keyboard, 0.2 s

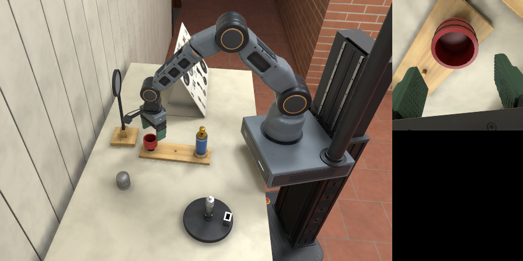R -132 832 929, 0 100 -1, -67 0 75, 80. Base. Camera 1753, 2 66 75, 100 -4 0

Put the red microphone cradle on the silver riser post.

> f2
